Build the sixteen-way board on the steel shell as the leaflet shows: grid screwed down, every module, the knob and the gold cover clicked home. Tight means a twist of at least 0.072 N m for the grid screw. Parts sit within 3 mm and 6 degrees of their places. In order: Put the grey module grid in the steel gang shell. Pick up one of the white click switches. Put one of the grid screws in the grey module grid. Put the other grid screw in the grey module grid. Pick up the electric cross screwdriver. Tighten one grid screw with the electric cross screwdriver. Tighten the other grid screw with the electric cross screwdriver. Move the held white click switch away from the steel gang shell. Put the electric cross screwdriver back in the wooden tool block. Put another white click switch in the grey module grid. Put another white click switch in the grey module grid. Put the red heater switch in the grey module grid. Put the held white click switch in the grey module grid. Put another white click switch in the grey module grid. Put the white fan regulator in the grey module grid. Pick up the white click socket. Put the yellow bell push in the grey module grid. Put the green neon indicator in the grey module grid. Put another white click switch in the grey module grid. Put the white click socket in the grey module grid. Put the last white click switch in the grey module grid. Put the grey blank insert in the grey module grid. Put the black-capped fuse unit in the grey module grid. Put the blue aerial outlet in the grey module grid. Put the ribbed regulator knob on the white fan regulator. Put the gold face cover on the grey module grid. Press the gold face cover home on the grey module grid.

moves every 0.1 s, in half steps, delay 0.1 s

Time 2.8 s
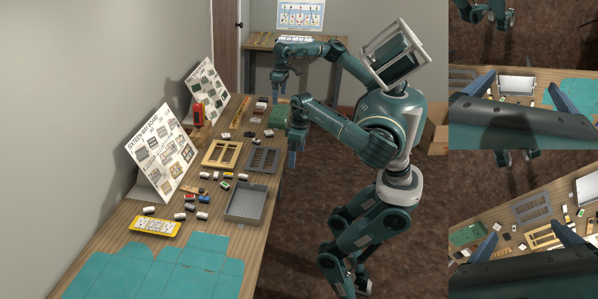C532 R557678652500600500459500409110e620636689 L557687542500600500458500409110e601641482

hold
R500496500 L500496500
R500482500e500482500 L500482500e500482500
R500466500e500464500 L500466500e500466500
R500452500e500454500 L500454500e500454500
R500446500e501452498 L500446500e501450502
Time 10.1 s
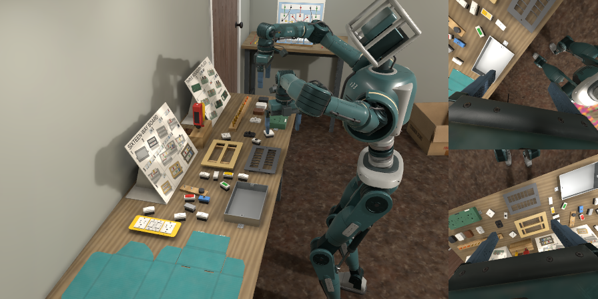C532 R535657646500600500468500405110e594614690 L547684586500600500598500518110e558616512

B529503524
B512501510
hold
hold
hold
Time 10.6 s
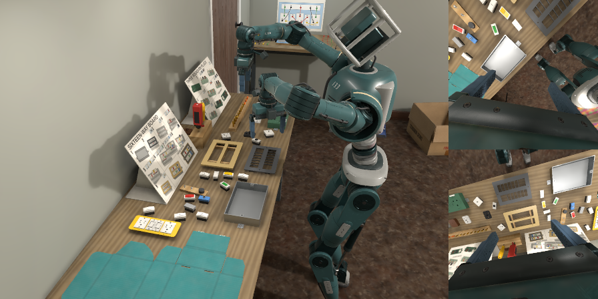C532 R519656640500600500475500403110e575614688 L536683581500600500597500526110e552616508

hold
hold
hold
hold
hold
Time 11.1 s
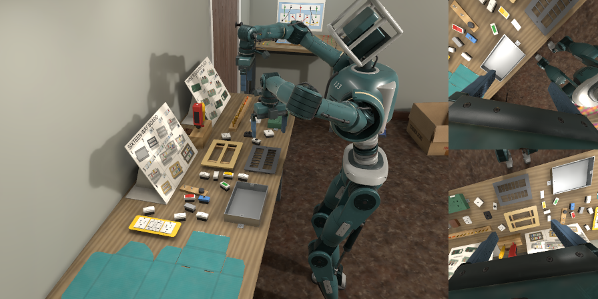C532 R519656640500600500475500403110e575614688 L536683581500600500597500526110e552616508

hold
L523516513500518500460
L548534529500538500460
L566548543500554500460
L575554550500562500460
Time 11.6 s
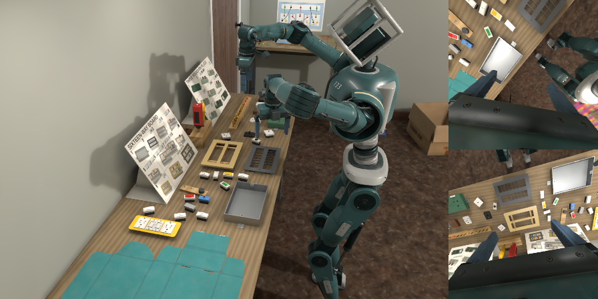C532 R519656640500600500475500403110e575614688 L541687584500600500599500512100e550616511

L577560555500566500465e459500580
L570564559500566500500e457504594
L554568564500568500500e455520606
L536572574502568499500e460534611
L520576579502568499500
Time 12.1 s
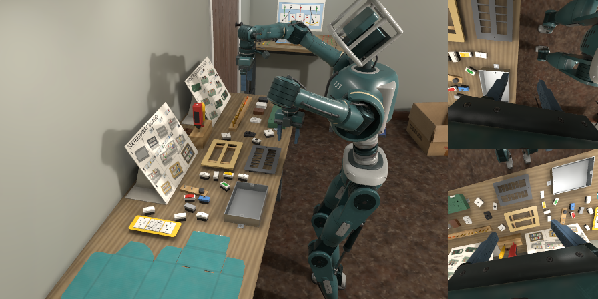C532 R519656640500600500475500403110e575614688 L561705602500600499585500448056e537620540

L510578583502568501500
L500576584502568501500
L487574584500568500500
L467570580500566500500
L450566577502566499500e501556559
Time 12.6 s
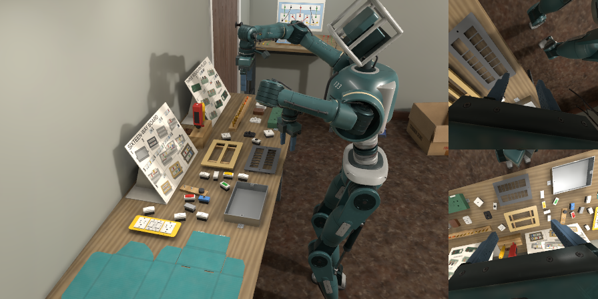C532 R519656640500600500475500403110e575614688 L562726624500600499538499407056e534636566

L438560573502566499500
L435554568502562501500
L443546556502552501500
L451538544502542501500
L466524529501526502500
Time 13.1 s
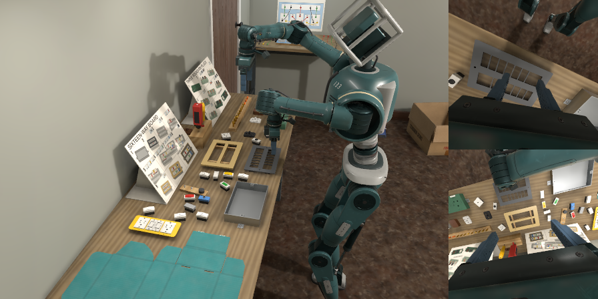C532 R519656640500600500475500403110e575614688 L549740641501600499484500401056e535650577

L478514516501514502500
L489506507501506502500
L496502501
L498500499500500500500
hold
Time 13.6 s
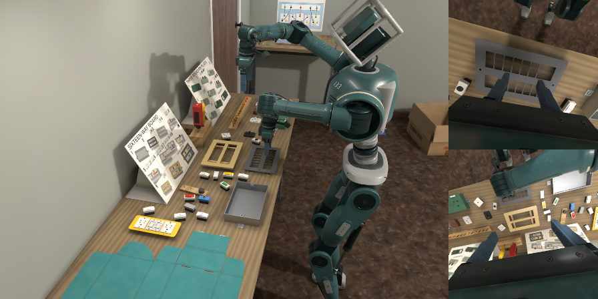C532 R519656640500600500475500403110e575614688 L545743644500600500474500404056e536652578

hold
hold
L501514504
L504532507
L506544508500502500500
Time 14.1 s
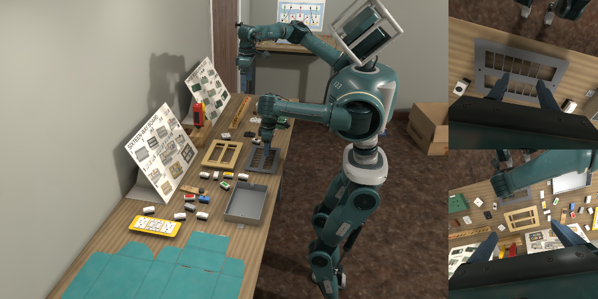C532 R519656640500600500475500403110e575614688 L545746645500600500474500403056e537654580

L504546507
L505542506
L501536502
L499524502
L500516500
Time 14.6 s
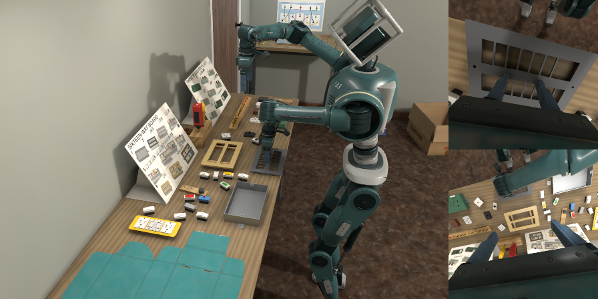C532 R519656640500600500475500403110e575614688 L546755647500600500473500404056e538660582

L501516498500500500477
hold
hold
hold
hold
